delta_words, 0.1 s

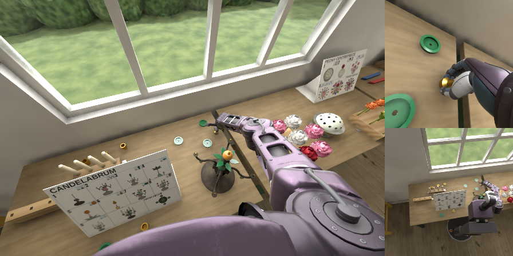R 153 735 483, -3 98 -20, 15 20 97, 20, tips 13 23 104, 20 56 105, 5 57 105, -8 33 50, -17 33 45. Base. Camera 756, 0 82 57, 100 0 0

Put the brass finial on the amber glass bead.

R left 3 up 28 near 3 ccw 4 close 15t501512497i499493498m500493498r500500499l500501499 B500500500
